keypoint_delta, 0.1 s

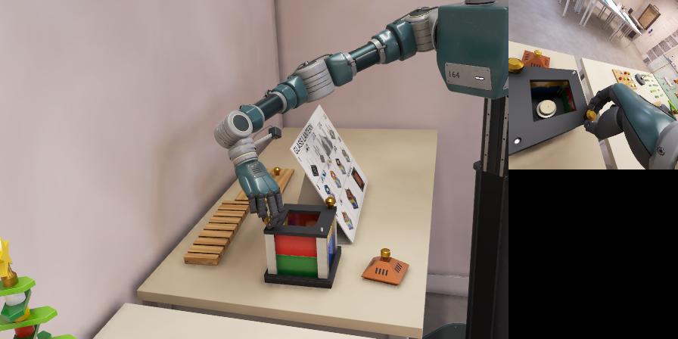R -15 554 1101, 1 100 -1, 49 -1 -87, 18, tips 15 30 124, 23 64 125, 6 63 125, -10 40 65, -21 39 59. Base. Camera 714, -3 36 93, 100 9 0

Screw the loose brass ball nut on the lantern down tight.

R501500499506499486492500516t501522492i499489496m499489495r500500497l501500497 B500500500
